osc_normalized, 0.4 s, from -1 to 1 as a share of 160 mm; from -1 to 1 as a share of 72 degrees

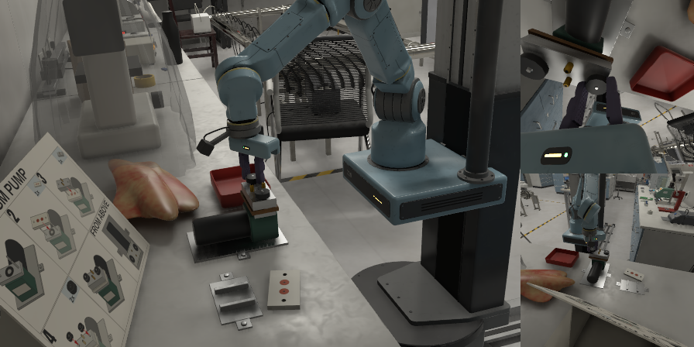R 543 266 119, -1 0 -100, 55 -84 -1, 28. Camera 754 1292 570, -21 -89 -40, -96 26 -8

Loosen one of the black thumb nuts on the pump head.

[0.033, 0.065, 0.001, 0.004, -0.003, 0.676, 1.00]
